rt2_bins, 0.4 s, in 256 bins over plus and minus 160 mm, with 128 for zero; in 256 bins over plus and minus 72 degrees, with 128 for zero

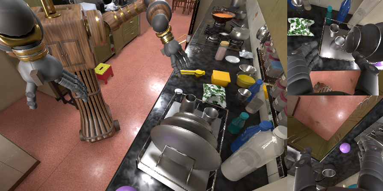R 664 42 404, 0 0 -100, 0 100 0, 126, tips 0 -75 145, 23 74 147, 0 74 147, -23 74 147. L 549 555 321, 54 33 -77, 69 -71 17, 93, tips 0 57 145, 23 -54 147, 0 -54 147, -23 -54 147. Camera 1033 183 721, -66 24 -71, 33 94 0

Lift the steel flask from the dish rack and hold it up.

0 128 128 128 128 128 128 0 128 128 128 128 128 128 128 128 128 128 128 128 167 132 87 136 139 110 79 128 128 128 128 128 128 128 128 128 128 128 128
